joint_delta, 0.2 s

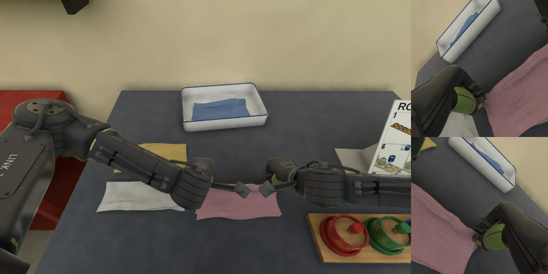R joints 74 65 -107 139 23 -66 84, 361 -196 39, 0 1 -100, 99 14 1, 0, tips 14 37 125, 19 51 126, 4 50 125, -13 47 122, -28 49 109. L joints 81 18 -110 126 33 -88 110, 358 -1 39, 0 0 -100, -99 12 0, 0, tips 15 -40 123, 17 -52 126, 4 -49 125, -13 -47 122, -27 -49 109. Torso joints 406. Base. Head 0 50. Camera 99 -2 571, 64 0 -77, 0 -100 0

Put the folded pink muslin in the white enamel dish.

R513508508514521491491500t503523491i500487495m500495497r500500500l500500500 L509502513511516491496500t503484494i502516494m500503498r500500500l499499500 B500500500
